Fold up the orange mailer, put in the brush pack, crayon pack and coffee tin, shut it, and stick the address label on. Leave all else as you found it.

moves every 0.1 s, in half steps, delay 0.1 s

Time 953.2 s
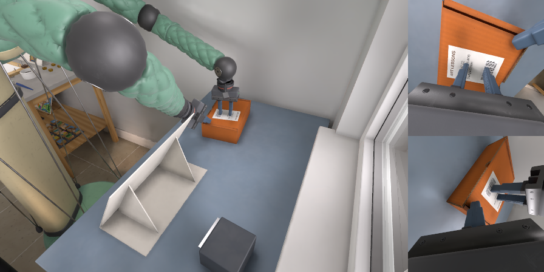C540 R500655463555569547552427544000e459532345 L518656476502600499404502529047e429572563

hold
L500502502502500500524
hold
L500502500
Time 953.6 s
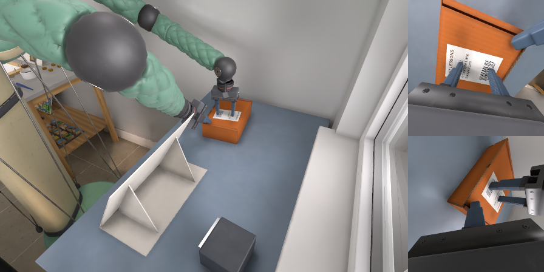C540 R500655463556569547552427544000e458532344 L518656476503600500404503529070e429572563

L500502500500500500500
L498502500500500500525
hold
hold
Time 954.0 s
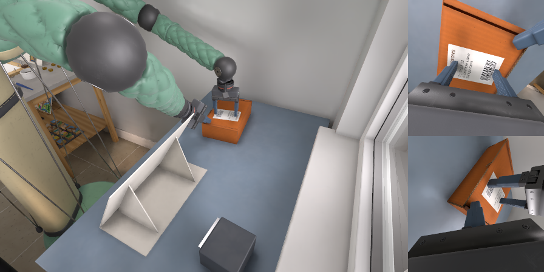C540 R500655463556569547552427544000e458533344 L519656476503600499404503529095e429572563

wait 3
L498500500
L498492500
L496484496
L491482475
